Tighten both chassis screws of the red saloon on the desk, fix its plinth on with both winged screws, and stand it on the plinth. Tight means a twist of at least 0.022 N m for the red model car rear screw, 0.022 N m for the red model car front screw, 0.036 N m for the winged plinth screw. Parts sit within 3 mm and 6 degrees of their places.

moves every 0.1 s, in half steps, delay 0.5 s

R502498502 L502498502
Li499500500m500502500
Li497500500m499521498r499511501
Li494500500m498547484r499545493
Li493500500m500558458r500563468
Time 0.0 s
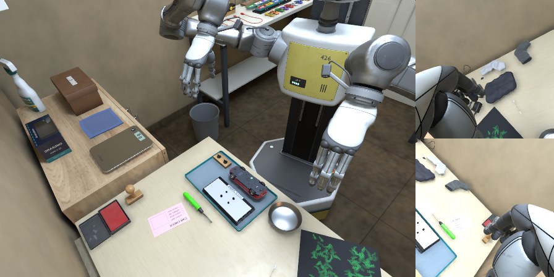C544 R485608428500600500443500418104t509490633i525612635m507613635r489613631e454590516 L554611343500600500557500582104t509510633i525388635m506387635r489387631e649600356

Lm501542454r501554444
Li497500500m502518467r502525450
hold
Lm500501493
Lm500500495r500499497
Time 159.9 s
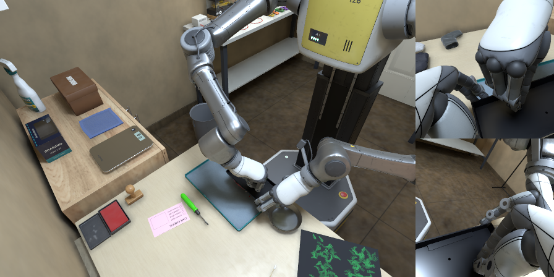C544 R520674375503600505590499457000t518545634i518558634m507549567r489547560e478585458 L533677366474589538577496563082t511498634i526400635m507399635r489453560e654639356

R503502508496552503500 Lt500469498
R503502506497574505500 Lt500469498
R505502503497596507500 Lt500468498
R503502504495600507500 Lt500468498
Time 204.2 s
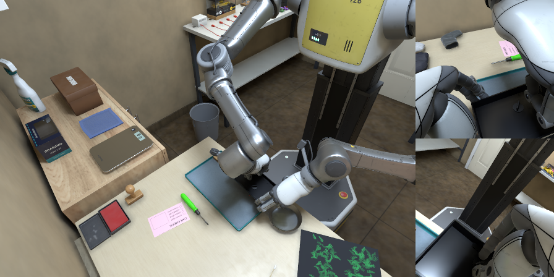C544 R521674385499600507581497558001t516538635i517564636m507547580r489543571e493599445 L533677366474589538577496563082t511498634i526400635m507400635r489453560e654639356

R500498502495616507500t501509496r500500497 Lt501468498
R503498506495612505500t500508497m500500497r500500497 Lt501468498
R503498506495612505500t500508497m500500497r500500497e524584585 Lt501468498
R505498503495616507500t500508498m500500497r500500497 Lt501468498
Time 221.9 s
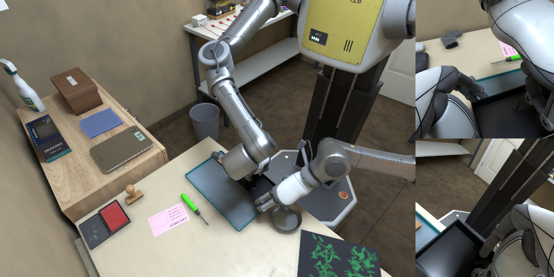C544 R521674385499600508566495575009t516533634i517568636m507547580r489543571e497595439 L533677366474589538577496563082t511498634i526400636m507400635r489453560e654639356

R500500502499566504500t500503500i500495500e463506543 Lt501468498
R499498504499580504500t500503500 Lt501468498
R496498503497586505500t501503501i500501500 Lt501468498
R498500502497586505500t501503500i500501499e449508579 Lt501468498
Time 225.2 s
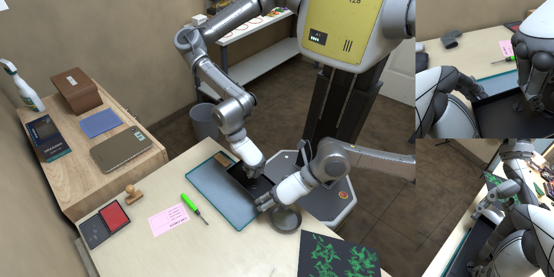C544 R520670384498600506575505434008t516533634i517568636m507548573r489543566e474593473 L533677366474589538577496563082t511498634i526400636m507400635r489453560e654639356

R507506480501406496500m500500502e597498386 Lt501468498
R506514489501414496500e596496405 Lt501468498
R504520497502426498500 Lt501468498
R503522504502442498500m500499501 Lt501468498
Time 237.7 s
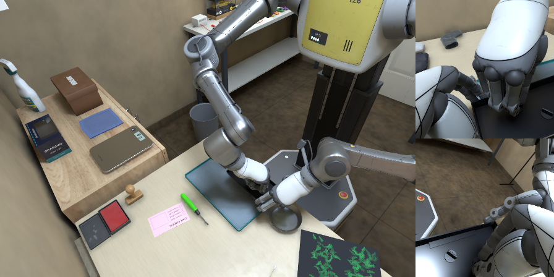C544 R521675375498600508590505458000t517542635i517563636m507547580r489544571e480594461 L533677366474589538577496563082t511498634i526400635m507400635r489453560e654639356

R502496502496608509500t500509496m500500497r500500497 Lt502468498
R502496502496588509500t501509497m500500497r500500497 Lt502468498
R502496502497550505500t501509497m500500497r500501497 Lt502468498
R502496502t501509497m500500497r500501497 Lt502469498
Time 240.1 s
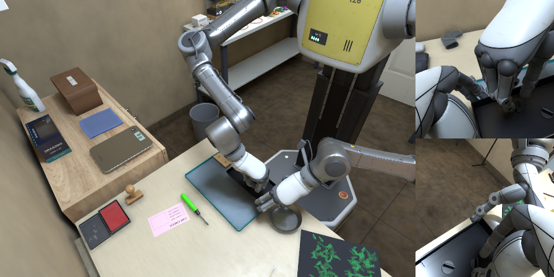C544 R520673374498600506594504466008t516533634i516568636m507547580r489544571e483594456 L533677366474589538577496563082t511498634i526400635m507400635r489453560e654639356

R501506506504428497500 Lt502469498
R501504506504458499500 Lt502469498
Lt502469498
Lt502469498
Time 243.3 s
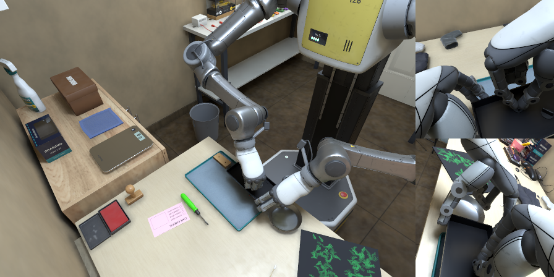C544 R521675375499600505523506403000t517543633i518557635m507549567r489546560e481610477 L533677366474589538578496563082t511498634i526400635m507400635r489453560e654639356

R500498502t500509497 Lt502468498
Rt500509497 Lt502468498
R500498502500506500500t500509497 Lt502468498
R500498502500516502500t500509497 Lt502468498
R500498502500532502500t500509497 Lt502468498
R502498502499548504500t500508497 Lt502469498
R502498502499556504500t500508497 Lt502469498
R503498504499556504500t500509497 Lt502468498
R503498504499544504500t500509497 Lt502468498
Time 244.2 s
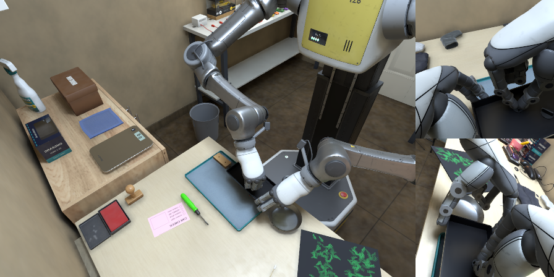C544 R521675375499600505520506402000t517543633i518557635m507549567r489546560e481610477 L533677366474589538577496563082t511498634i526400635m507400635r489453560e654639356

R502498502498522502500t500509497 Lt502468498
Rt499508497 Lt502468498
Rt499508497 Lt502469498
Rt499508497 Lt502468498
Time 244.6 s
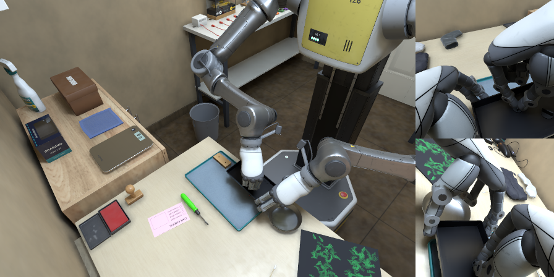C544 R521675375499600506482506402000t517543633i518557635m507549567r489546560e489622478 L533677366474589538577496563082t511498634i526400635m507400635r489453560e654639356

R500494502t500504499i501495498 Lt502468498
R500490502t500501500i500501500 Lt502468498
R502486502500490500500t500499500 Lt502468498
R502486502500474500500 Lt502469498
R500490502502448498500t499496500i499505500m500500502r500499503 Lt502469498
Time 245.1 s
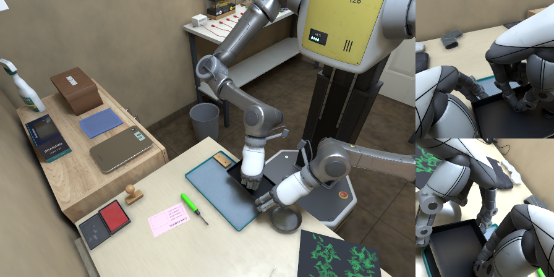C544 R521675375498600505472505404000t517543633i518557635m507549567r489546560e491625477 L533677366474589538577496563082t511498634i526400635m507400635r489453560e654639356

R498494502503420493500t499492501i499509501m500497505r500498506e440414495 Lt502469498
R498498502502402491500t499491501i499510501m500498509r500497507 Lt502468498
R498498500501398492500t499494501m500499504r500498507 Lt502468498
R500496500501400492500m500500502r500499505 Lt503468498
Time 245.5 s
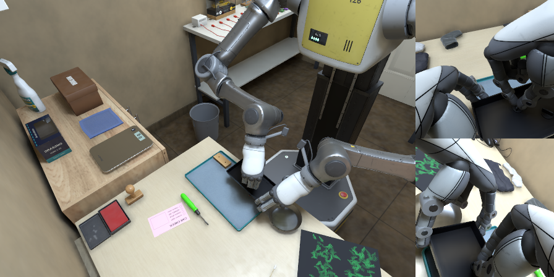C544 R521673375498600505480505402000t517542633i518557635m507549567r489546560e489622477 L533677366474589538577496563082t511498634i526400635m507400635r489453560e654639356

R498494500502404491500m499500502r500500504e493410428 Lt503468498
R498494498503406493500 Lt503468498
R502496502502402491500m500500502 Lt503469498
R506496501502396491500m500500502 Lt503469498
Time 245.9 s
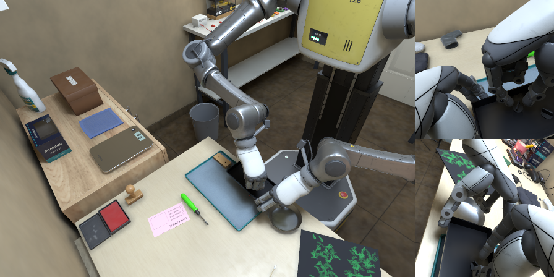C544 R521673375498600506542507410007t516534634i517567636m507547575r489543567e478602473 L533677366474589538577496563082t511498634i526400635m507400635r489453560e654639356

R506496501502392491500m500500502 Lt503468498
R506496501504390491500m500500502 Lt503468498
R505500503505390493500m500500502e594498393 Lt503468498
R505504505505394493500 Lt503469498
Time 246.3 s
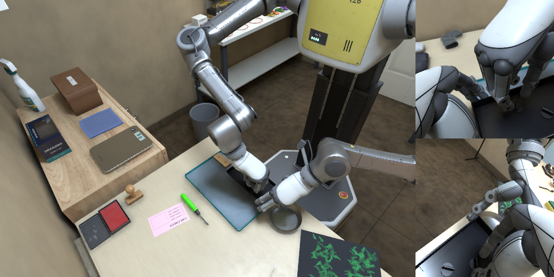C544 R520673374497600506590505457008t516533634i517568636m507547577r489543571e480591459 L533677366474589538577496563082t511498634i526400635m507400635r489453560e654639356

R503506506503408495500 Lt503469498
R501508506504428497500 Lt503469498
R499504506502458500500 Lt503468498
R501500504 Lt503468498
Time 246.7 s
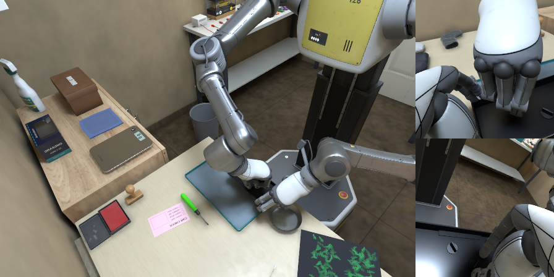C544 R521673374499600506597499523008t516533634i517568636m507547579r489543571e490593446 L533677366474589538577496563082t511498634i526400635m507400635r489453560e654639356

Lt503469498
Lt503469498
R501498504500502502500t501502500i500497500 Lt503469498
R501500504500512502500t501506500i500494500 Lt503468498
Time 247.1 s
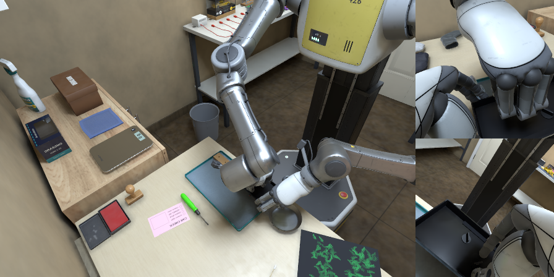C544 R521675374500600507567495574008t516533634i517568636m507547580r489543571e508594429 L533677366474589538577496563082t511498634i526400635m507400635r489453560e654639356

R499502506500528502500i500494500e486500511 Lt503468498
R499502506498552502500t501505500i501494500 Lt503469498
R499500504499572504500t501505500i501494500 Lt503469498
R498498502499584504500t500502500i500499500e431502566 Lt503469498
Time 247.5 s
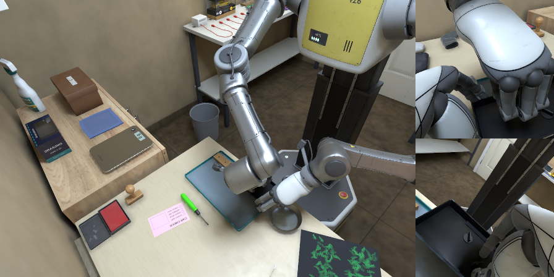C544 R522675374499600507566495575008t516533634i517568636m507547580r489543571e509594429 L533677366474589538577496563082t511498634i526400635m507400635r489453560e654639356

R498498502497586505500t500504499i500495498 Lt503468498
R498498502497586505500t500507497i501492496m500500497r500500497 Lt503468498
R499498504497586505500t501510496i502488495 Lt503469498
R499498504497586505500t501509496i502490496m500500496r500500497e443492576 Lt503469498
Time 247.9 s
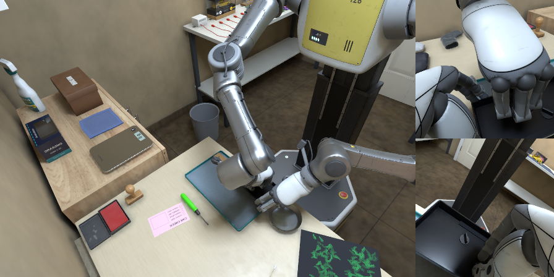C544 R521675375499600507587498549000t517539635i518561636m507547580r489543571e501594435 L533677366474589538577496563082t511498634i526400635m507400635r489453560e654639356

R499498504497586505500t500509497m500500497r500500497 Lt503469498
R498498502497586505500t500509497m500500497r500500497 Lt503469498i498516501
R499498504497586505500t500509497i501490497m500500497r500500497 Lt503469498
R499498504495584505500t500509497m500500497r500501497 Lt503469498
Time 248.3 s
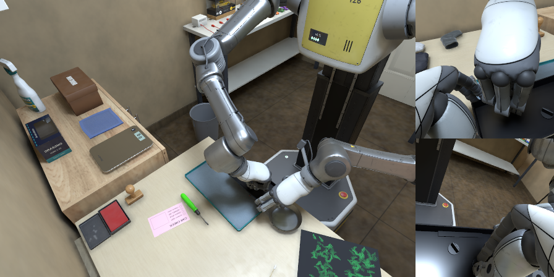C544 R521676375498600508600502497000t517541634i518558635m507547578r489543570e490594447 L533677366474589538577496563082t511498634i526400635m507400635r489453560e654639356

R501498506495584505500t500509497m500500497r500501497 Lt503469498
R503498506497578505500t500509497m500500497r500501497 Lt503469498
R501496504497570505500t500510497m500500497 Lt503469498
R500496502497544505500t501510497m500501497r500501498 Lt503469498
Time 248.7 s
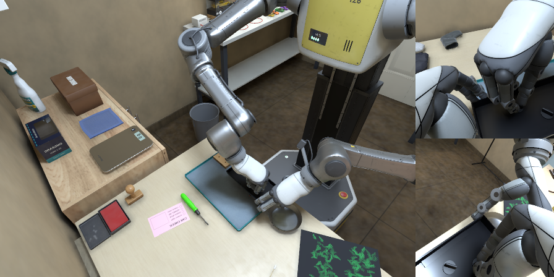C544 R521676375498600508580506441000t517542634i518558635m507547574r489543566e479592460 L533677366474589538578496563082t511498634i526400636m507400635r489453560e654639356

R500498502496518503500t501511497 Lt503469498
Rt501511496m500501498r500502499 Lt503469498
Rt501511496m500501499 Lt503469498
Rt500509497i501493497 Lt502476499i499512500m499511499
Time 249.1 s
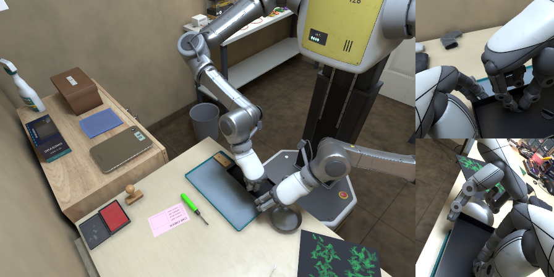C544 R521675375499600507530507405000t517540634i518559636m507547570r489545562e478603474 L533677366474589538578496563082t511498634i526400636m507400635r489453560e654639356

R500496502500502500500t500503499i500498499r500499500 Lt501492500i500504500m500504500
Rt500499500i500501500m500499501 L502496500t500501500i500499500m500499500
R500492500500492500500 L505480495
R500486500500480498500t500499500i500501500 L512462486t500501500i499500500
R500474500500484498500t500499500 L519446468509496502500i500499500m500499500
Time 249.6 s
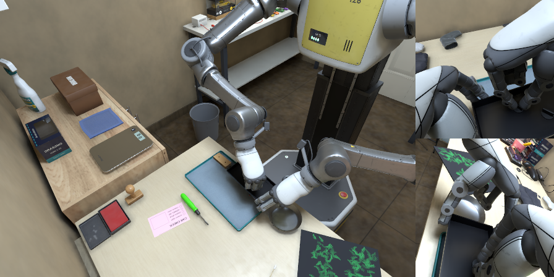C544 R521675375499600506523506403000t517540634i518558635m507549568r489547560e479606475 L533677366474589538578496563082t511498634i526400636m507400635r489453560e654639356

R502466500t499498500i499503500 L525440451520494507500t500502500i500497500m500497500
R502458502500512502500t499494500i499508500m500500502r500499503 L530440429536490510500t499507500i500493500m500494500r500502503e547434449
R501454506498526502500t499491500i499511500m500497504r500499506 L533444415549486513500t499507500m499494500r500503507e553422447
R500462510498542502500t499491500i499511500m500499507r500498507 L531448415552484515500i499496500r500503507e550424454
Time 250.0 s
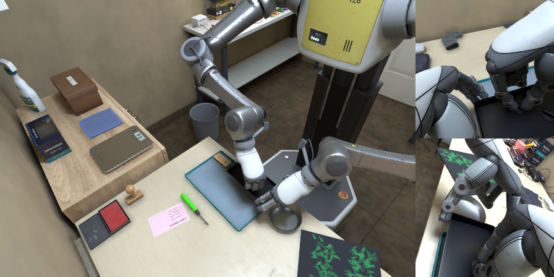C544 R521674375499600506529506405000t516538634i518560635m507548569r489546560e478603474 L534673364474589538577496563086t510500633i526398636m508398635r489453560e655637354

R499474514499554504500t499495500m500501505r500499506 L527456428545486514500t500501500i499500500r500502507
R499484516499560504500m500500504r500499505 L520464445535488512500t500499500
R497488517499560504500m500500502 L515474461526492507500r500500503
R497492517499560504500m500500502 L509486480513496504500
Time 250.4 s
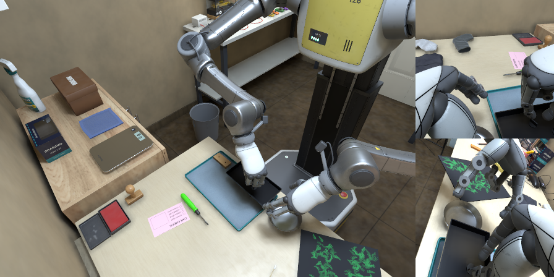C544 R521668375499600506526506404006t516534634i517564635m507548570r489545562e477600474 L538663353467579552574488566095t510505633i526393636m508393635r489454562e662629348

R499492516499560506500m500500502 L503494493504498501500r500500501
R499494516499560506500m499500502 L500498502r500500501
R499492516499560504500m499500502e536532473
R501494514499554504500m500501502
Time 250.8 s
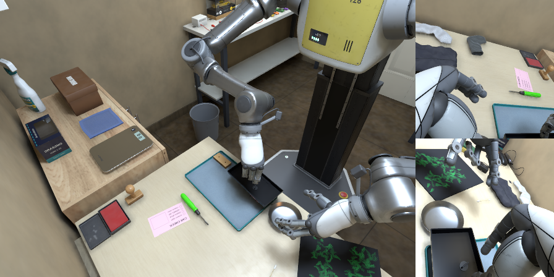C544 R520662377499600505483505402016t515527634i516574635m507546577r489543570e481610477 L543653339455555570570473567099t509506633i525392636m507391635r489457570e672614339

R500494512501546504500
R500498512501536504500
R500498510501526504500
R501498506500514502500
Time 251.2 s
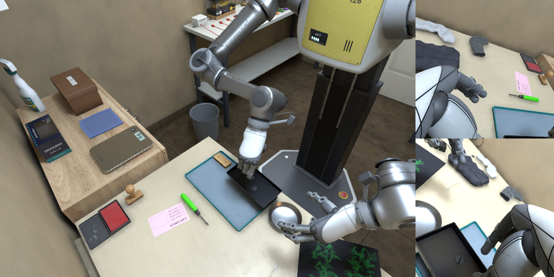C544 R520661380498600505444503417016t515527634i516574635m507546579r489543571e487618474 L543653338454554571569472567098t509506633i525392636m507391635r489457571e672613339

hold
hold
hold
hold
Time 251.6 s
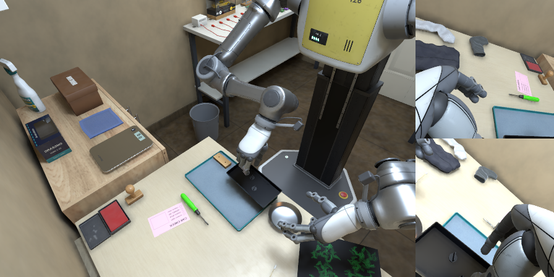C544 R519660382498600505424501436017t515527634i516574635m507547580r489543571e493623471 L543653338454554571569472567098t509506633i525392636m507391635r489457571e672613339

hold
L499496504
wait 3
Rt500499500i500502500m500500501
Rt498491501i501511502m499501512r500499506
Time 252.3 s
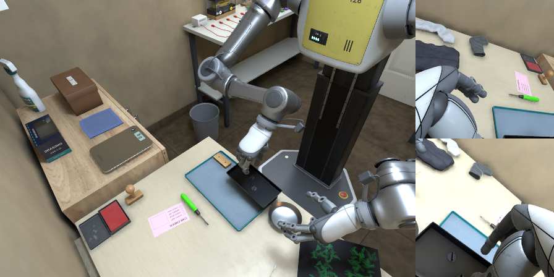C544 R519660382497600505422501437017t515527634i516574635m507547580r489543571e494623470 L543653338454554570569472567098t509506633i525392636m507391635r489457571e672613339

Rt496478502i501524502m498511534r499502528
Rt495469500i505529501m498540550r499523552
Rt496472497i506525498m498559541r499562552
Ri507515497m501548519r501562531
Rm502529503r501545507
Rm502512499r501519498
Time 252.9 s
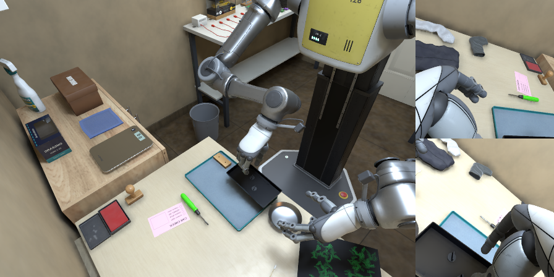C544 R519660382497600505422501437025t514523635i517581637m507547588r489542575e494623470 L543652338454554571569472567098t509506633i525392636m507391635r489457571e672613339

Rt500499500r500508499
hold
Rm500501500
hold
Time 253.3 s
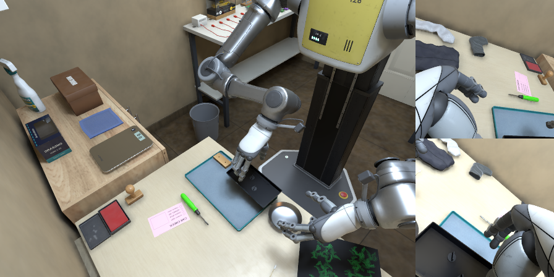C544 R519660382497600505422501437099t509492633i524611635m505604635r488601633e494623470 L543652338454554571569472567098t509506633i525392636m507391635r489457571e672613339

R500502502t501504501i500496501m500496501r500498500 Lt501496500i500502500m500502500
R502516498499500496500t500507502i500495502m500497501r500496500 Lt501494500i500505500m500506500
R504532491497500492500t500502500i500498500m500499500r500499500 Lt501494500i500508500m500509500
R506542489496500491500t500501500r500498500e507512505 Lt501494500i500504500m500505500
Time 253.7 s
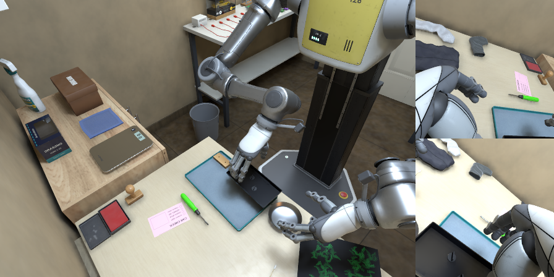C544 R519660382497600505422501437104t509490633i525612635m507612635r489613631e494623470 L543652338454554571569472567098t509506633i525392636m507391635r489457571e672613339

R504546489497500492500t500507501i500496501m500498500 Lt501495500i500504500m500505500
R503544493497500494500t500519503i499493501m500494501 Lt500493501
R504538499t500525502i499490501m500492500 Lt500498500i500499500m500501500
R503530504t499518501m500495500 Li500502500m500502500
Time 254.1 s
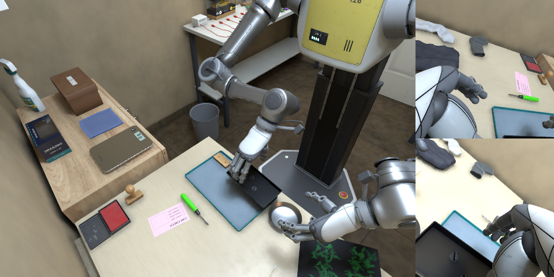C544 R520663382499600505422503437099t509494634i525609636m507610636r489610631e494624470 L543652338454554570569472567090t510501634i525396636m507395635r489457571e672613339

R501526504t499508500i501501499m500499500r500495500
Rt498500500i501506498m500504500 Lt500501500
Rt499497499i501506498m500503500
Rt498485497i501510497m500501500r500502500
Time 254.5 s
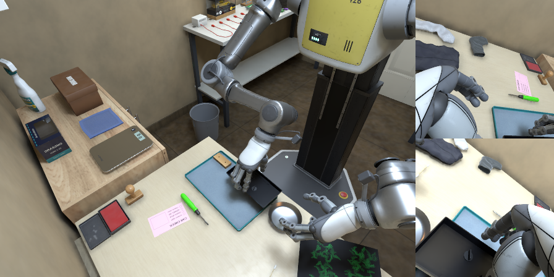C544 R521672379504600503423505437082t511504636i524599638m506606636r489609631e496627472 L543652338454554570569472567077t511495634i525401636m507401635r489457571e672614339

Ri501512496r500504500 L503496506
Ri501513495m500499500
Ri501512495
R498500502t500499500i501511494m500496500
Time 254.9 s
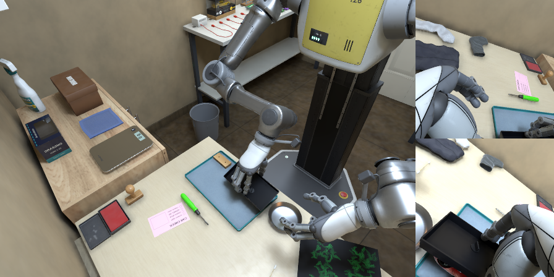C544 R521676379504600503422505437082t511506636i524601638m507609635r489605631e497629473 L543653338454554571569472567077t511496634i525402636m507402635r489457571e672614339

R500498502t500497500i501510495m500498500r500503500
R500496502t499495500i500507497m500501501r500505500
R500494502i500499502
R500492502i499495503m500502500
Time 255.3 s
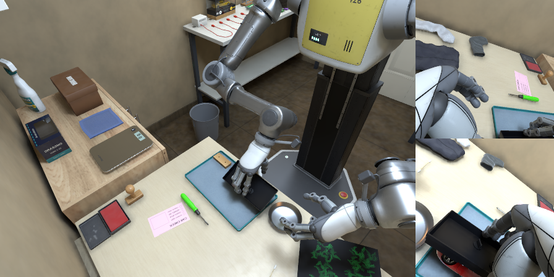C544 R521676379504600503423505437098t510495633i525607636m507611635r489608631e497629473 L543652338454554570569473567077t511496634i525403636m507402635r489457571e672614339

R500490502i499494503
R500488502
R498488502
R498488502
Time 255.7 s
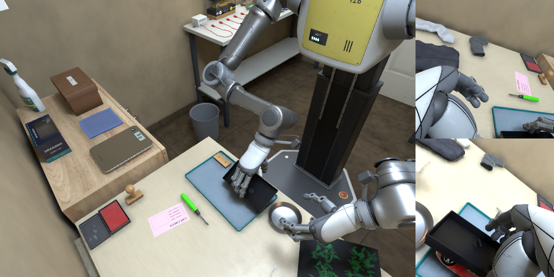C544 R521675379504600503423505437104t509489633i525619632m507612636r489613632e497629473 L543653338454554571569472567077t511496634i525403636m507402635r489457571e672614339

R498488502
R500486502
R500484502
R500484500
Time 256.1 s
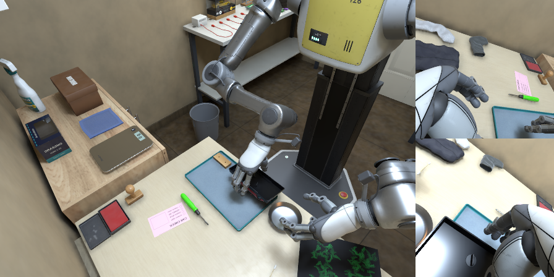C544 R521673379504600503423505437104t509489633i524611635m507613635r489613632e497628473 L543653338454554571569472567077t511496634i525403636m507402635r489457571e672614339

R498486500
R498488502
R498488502
hold
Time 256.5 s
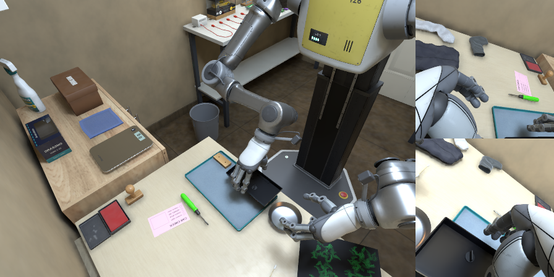C544 R521671379504600503423505437104t509490633i524611635m507613635r489613632e496627472 L543653338454554571569472567077t511496634i525403636m507402635r489457571e672614339

hold
hold
hold
R505508505500498500500
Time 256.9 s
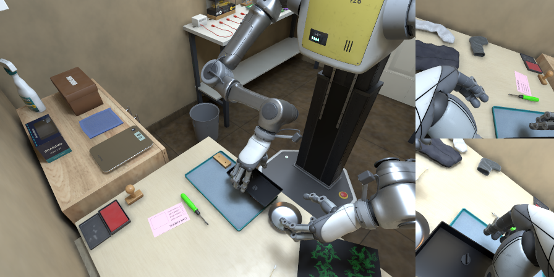C544 R521669379504600503423505437104t509490633i524611635m507613635r489613632e496627472 L543653338454554571569472567077t511496634i525403636m507402635r489457571e672614339

R509518506500496502500
R507526507
R505526505500498500500e502504502
R503522504
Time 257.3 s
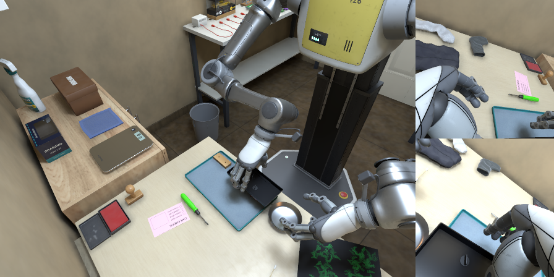C544 R521668379504600503423505437104t509490633i524611635m507613635r489613632e496627471 L543653338454554571569472567077t511496634i525403636m507402635r489457571e672614339

R501516504
R501508504
hold
hold
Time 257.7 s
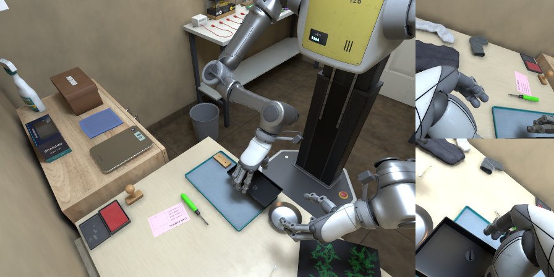C544 R522673379503600503424505435104t509490633i524611635m507613635r489613632e497628472 L543653338454554570569472567077t511496634i525403636m507402635r489457571e672614339

hold
Rt500503501i500498500m500496500r500497500
Rt501505501i500497500m500495500r500495500
Rm500495500
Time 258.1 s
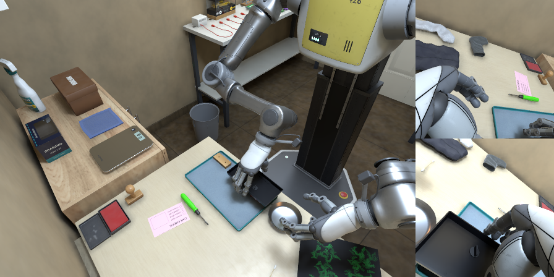C544 R522676379504600503424505435104t509490633i524611635m507613635r489613632e497629473 L543653338454554570569473567077t511496634i525403636m507402635r489457571e672614339

Rm500495500r500496500
Rm500495500r500496500
Ri501504498m500495500r500495500
Rt499495499i501509498m500495500r500495500
Rm500495501r500495500
Rm500495500r500495500
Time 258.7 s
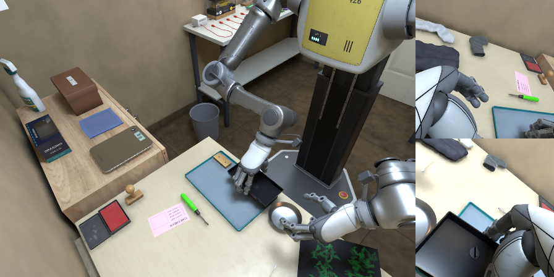C544 R522676379504600503424505435096t509494634i524604637m507608635r489608631e497629473 L543653338454554570569472567077t511496634i525403636m507402635r489457571e672614339

Rm500495500r500495500
Rm500495500r500495500
Rt500504501i500501500m500499500r500501500
Rt500518504i500494502m500497500
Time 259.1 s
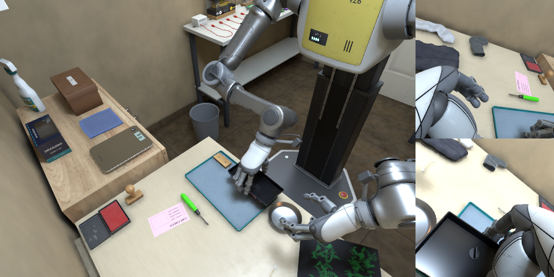C544 R522676379504600503424505435093t509494634i524605637m507602635r489603631e497629473 L543653338454554571569472567077t511496634i525403636m507402635r489457571e672614339

Rt501532504i499485503m500493499
Rt501541501i499479504m500489499
Rt501537500i499484502m500487498
R498502500t500534500m500483498
